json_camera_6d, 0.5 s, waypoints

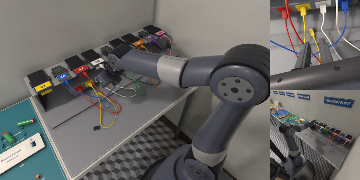R -132 -28 706, -39 35 85, 64 -57 52, 20. Base. Camera 597, -2 -68 -73
{"arm": {"position": [-0.132, -0.028, 0.706], "rotation": [-0.663, -0.748, 0.003, 0.641, -0.566, 0.519], "gripper": 0.020}, "base": [0.000, 0.000, 0.000]}

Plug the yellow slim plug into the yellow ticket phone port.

{"arm": {"position": [-0.165, 0.007, 0.773], "rotation": [-0.724, -0.689, -0.043, 0.550, -0.613, 0.567], "gripper": 0.020}, "base": [0.000, 0.000, 0.000]}
